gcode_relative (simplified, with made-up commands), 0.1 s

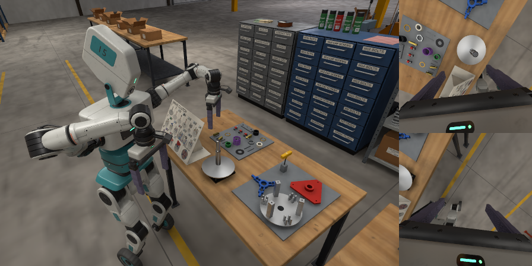R 447 -242 1184, 0 0 -100, 0 -100 0, 128. L 409 322 1112, 0 0 -100, 15 -99 0, 128. Base. Camera 925 -682 1789, -44 71 -56, 87 50 -5

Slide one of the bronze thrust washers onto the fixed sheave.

M100 (base) 24.7 0.6 2.0
